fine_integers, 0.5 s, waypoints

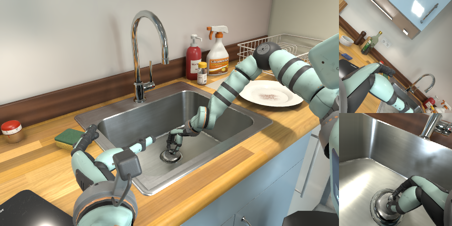R 569 -376 27, 23 32 -92, 80 -60 -1, 7, tips 12 26 104, 13 54 105, 6 38 53. L 529 102 421, -13 -99 -2, -99 13 6, 81, tips 13 10 103, 18 -89 104, 3 -89 105. Camera 377 385 631, 22 -85 -49, -97 -23 -3
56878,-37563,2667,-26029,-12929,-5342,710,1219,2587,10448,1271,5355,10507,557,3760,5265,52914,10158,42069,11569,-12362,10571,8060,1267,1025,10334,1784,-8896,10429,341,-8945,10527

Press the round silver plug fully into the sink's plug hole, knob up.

56915,-37509,2370,-26027,-12939,-5325,868,1218,2485,10448,1270,5460,10507,554,3712,5332,52971,10175,42028,11563,-12362,10578,8060,1267,1024,10334,1784,-8896,10429,341,-8945,10527
